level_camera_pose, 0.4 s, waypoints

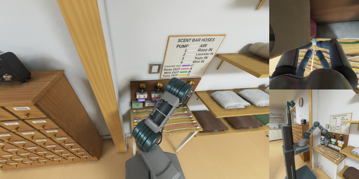R 222 706 551, -38 89 26, 64 45 -62, 28, tips 0 -23 157, 24 0 158, 0 24 158, -24 0 158. Base. Camera 812, 0 66 75, 100 0 0
R556676388462589526564545438028t500500500i500500500m500500500r500500500 B500500500

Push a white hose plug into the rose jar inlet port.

R561670374472591530562541433027i499500500r501500500
